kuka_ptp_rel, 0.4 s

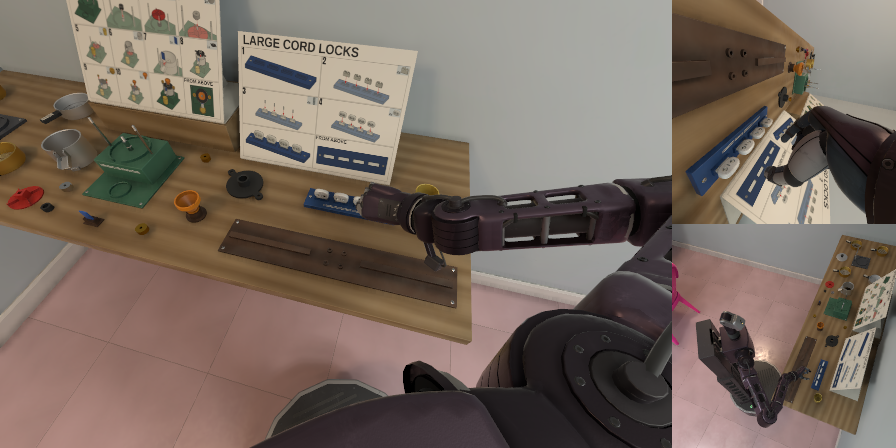R joints 79 84 -112 140 -6 -41 22, 426 -243 112, 71 -36 -60, 45 89 0, 25, tips 13 13 104, 12 65 105, 6 36 62, -8 34 56, -18 33 50. Torso joints 639. Base. Head -22 54. Camera 117 -30 550, 54 -22 -81, -38 -93 0

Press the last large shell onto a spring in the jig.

END
